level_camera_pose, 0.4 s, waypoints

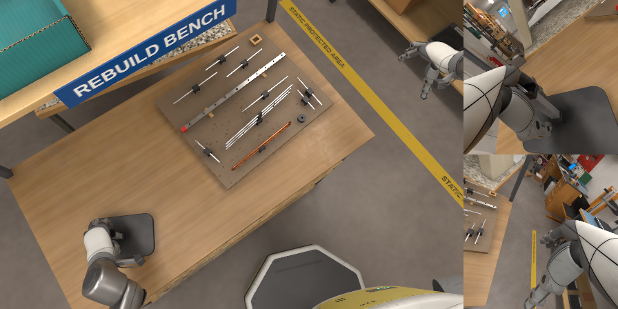R 495 823 484, 0 100 0, -23 0 97, 104, tips 9 -10 133, 25 112 135, 7 113 135, -11 113 131. L -344 1026 73, -7 99 9, 52 11 -85, 44, tips 14 -21 134, 26 -81 135, 7 -81 135, -11 -44 71. Base. Camera 1098, 0 95 30, 100 0 0
R624706371500600500477500597104t500500500i500500500m500500500r500500500 L414757268493599509552511415044t500500500i500500500m500500500r500500500 B500500500

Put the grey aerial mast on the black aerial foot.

L415746270500600501514501401044i500499500m500501500r500500499
